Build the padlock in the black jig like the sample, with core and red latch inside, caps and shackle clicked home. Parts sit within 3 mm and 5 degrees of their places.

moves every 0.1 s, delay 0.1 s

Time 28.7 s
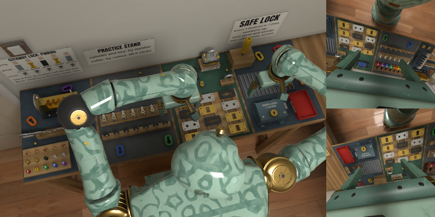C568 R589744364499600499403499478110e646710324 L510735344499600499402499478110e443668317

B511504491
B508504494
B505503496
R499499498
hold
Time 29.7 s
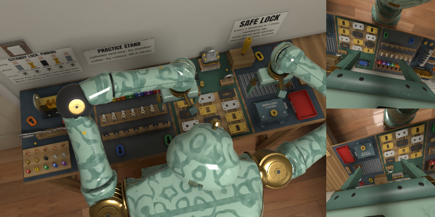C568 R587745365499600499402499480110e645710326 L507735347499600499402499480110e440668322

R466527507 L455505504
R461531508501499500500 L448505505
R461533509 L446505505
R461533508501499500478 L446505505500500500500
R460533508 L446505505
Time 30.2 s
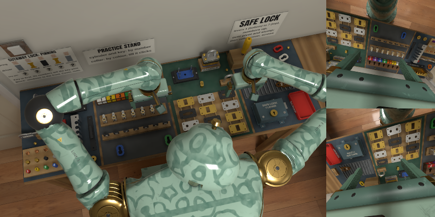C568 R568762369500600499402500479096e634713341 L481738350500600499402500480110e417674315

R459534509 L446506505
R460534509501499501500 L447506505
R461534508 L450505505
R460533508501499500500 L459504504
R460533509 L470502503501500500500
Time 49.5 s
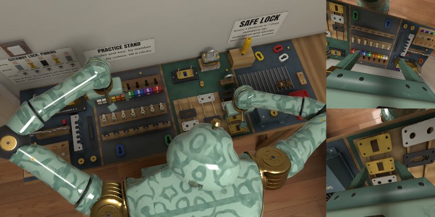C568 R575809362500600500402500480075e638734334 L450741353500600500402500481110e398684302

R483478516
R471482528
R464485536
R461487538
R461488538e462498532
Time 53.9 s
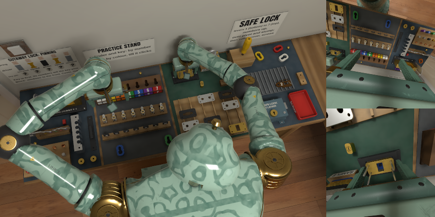C568 R521807414500600500402500479084e573739365 L450741353500600500402500481110e398684302

R503463487
R504460484
R510461482500502500500
R517470481500504500460
R526494485499507500460
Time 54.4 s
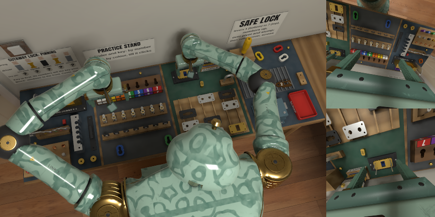C568 R526788405500600501402500482080e587729366 L450741353500600500402500481110e398684302

R533518490499509500460
R533531494499509500482
R527533495499508500500
R517529496500505500500
R508523498500502500500
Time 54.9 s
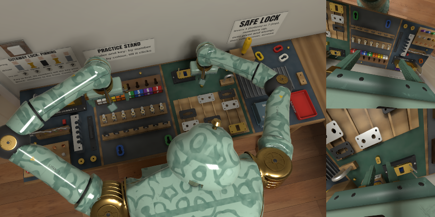C568 R540802402500600500400500496031e599736362 L450741353500600500402500481110e398684302

R502513499
hold
hold
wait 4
R501505500
R502511501500499500500
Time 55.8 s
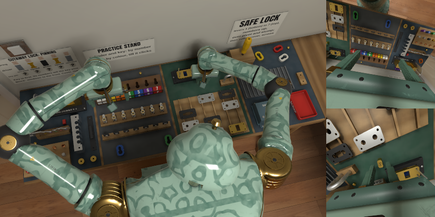C568 R540805402500600500400500496031e599738361 L450741353500600500402500481110e398684302

R502513500
R500510500
R500506500
hold
hold
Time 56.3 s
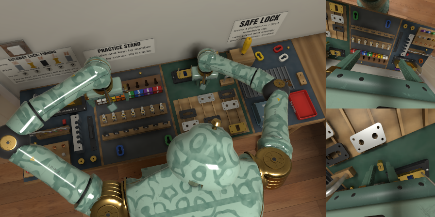C568 R541811402500600500400500496031e599740361 L450741353500600500402500481110e398684302

R500499499500500500469
hold
hold
hold
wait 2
R499484501
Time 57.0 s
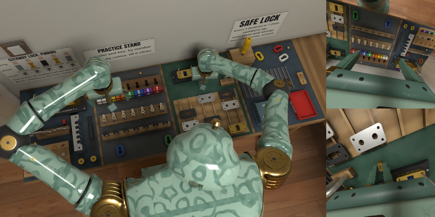C568 R541811402500600500400500496014e599740361 L450741353500600500402500481110e398684302

R495467503
R486458509500497500500
R475458514500493500500
R465462520500491500500
R462473523500491500500
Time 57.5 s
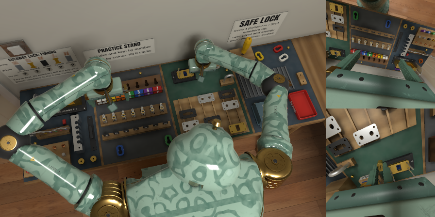C568 R535795406500600500400500491014e594733364 L450741353500600500402500481110e398684302

R469500519501493500500
R479526513501495500500
R490536506
R497531502
R501518500
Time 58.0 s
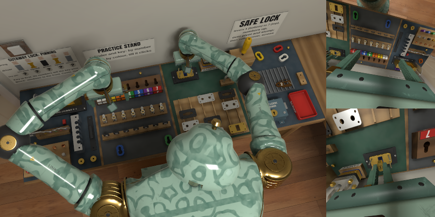C568 R521799414500600499402500480014e574736365 L450741353500600500402500481110e398684302

hold
hold
hold
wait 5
R501502499
R501504500
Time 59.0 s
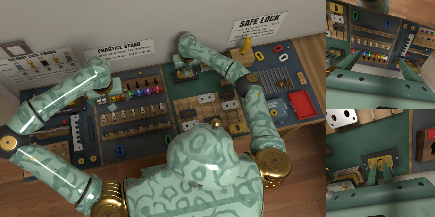C568 R521802414500600500402500480014e574737365 L450741353500600500402500481110e398684302

R501504500
R500503499
hold
hold
hold
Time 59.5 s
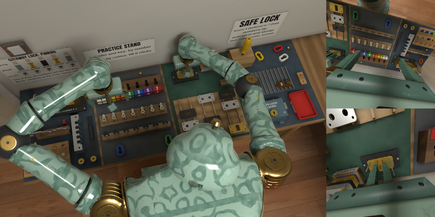C568 R521804414500600500402500480014e573738365 L450741353500600500402500481110e398684302

R500504500
R500508500
R500506499
hold
hold
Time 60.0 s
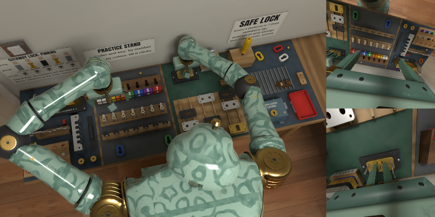C568 R521807414500600500402500480014e573739364 L450741353500600500402500481110e398684302

R501500500500500500510
R501500500500500500506
R500499499
hold
hold
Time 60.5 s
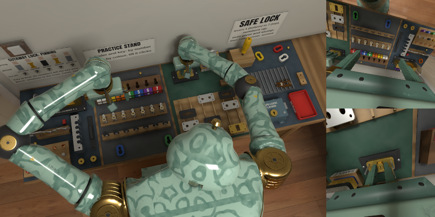C568 R521807414500600500402500480020e573739364 L450741353500600500402500481110e398684302

hold
R500486500
R500472500
R500465499e509479505
R500468493
R502481476
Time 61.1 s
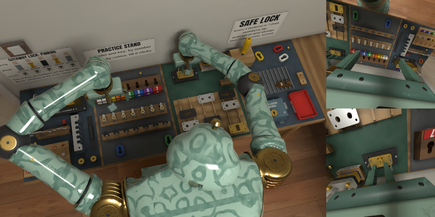C568 R521796414500600501402500480020e577732366 L450741353500600500402500481110e398684302

R504496457
R506505446
R506508443499500500540
R505509443499500500540
R505509443499500500540
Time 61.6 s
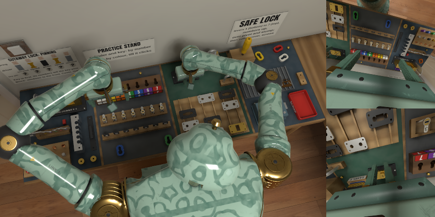C568 R524795390500600501402500479045e593732364 L450741353500600500402500481110e398684302

R505509442499500500528
R505509442
R505509442
R504508443499499501500
R504508443
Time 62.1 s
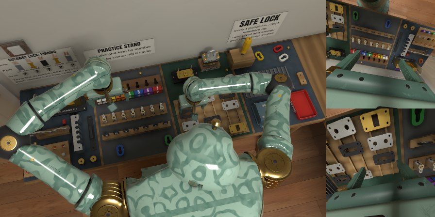C568 R527799359500600501402500479088e599733363 L450741353500600500402500481110e398684302

R505509446
R504512458e494514498
R502514472
R501510486
R500504495500500500500
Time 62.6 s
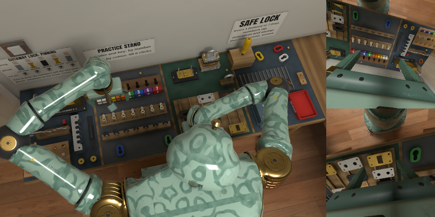C568 R529805338500600500402500479088e597739362 L450741353500600500402500481110e398684302

R500500499
hold
hold
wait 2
R501506500500501500500
R502512500
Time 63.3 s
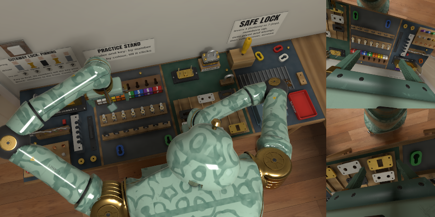C568 R529805337500600500402500479088e597740361 L450741353500600500402500481110e398684302

R502513499500501500500
R501510499
R501505500
hold
hold
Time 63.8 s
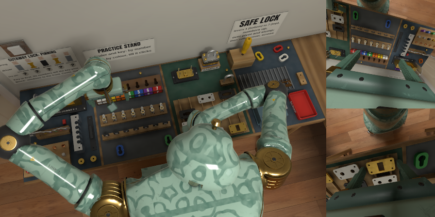C568 R530811338500600500402500480088e598743360 L450741353500600500402500481110e398684302

R500500499500500500479
hold
hold
hold
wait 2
R499489502
